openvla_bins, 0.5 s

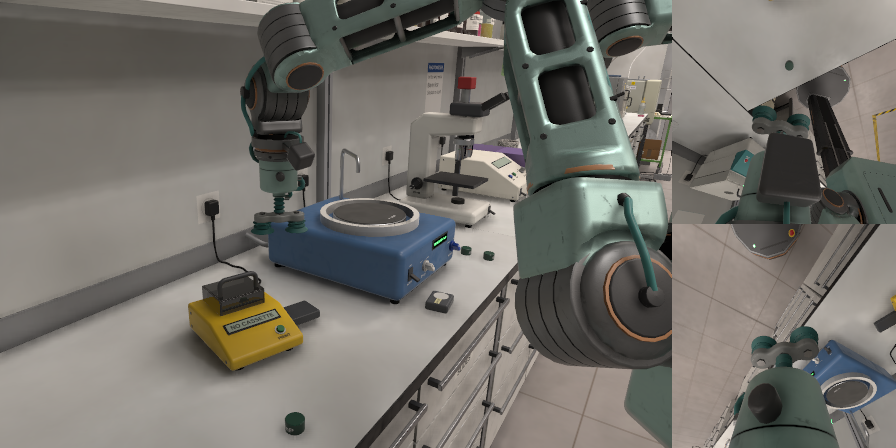R 375 -82 811, -2 95 32, -98 4 -18, 40. L -80 9 694, -2 95 32, 98 -4 18, 40. Camera 1452, 2 -95 -32

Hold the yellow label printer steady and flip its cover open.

128 143 133 128 128 128 255 128 143 133 128 128 128 255
